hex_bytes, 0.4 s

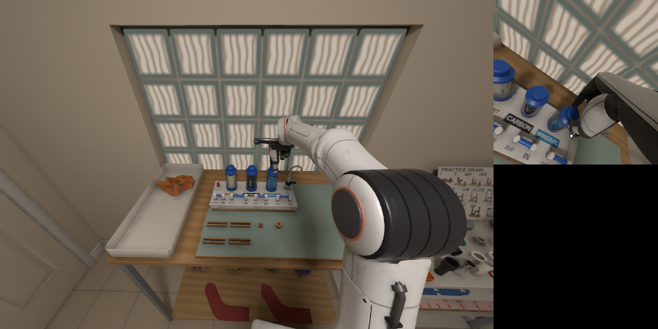R 130 501 680, 0 100 1, 2 -1 100, 17, tips 16 39 177, 24 92 179, 9 63 100, -14 58 89, -30 58 80. Base. Camera 697, 0 58 81, 100 0 0

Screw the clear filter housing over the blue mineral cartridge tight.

800800804800800800D297B07508148278B2816800800800800800800800800800800800800
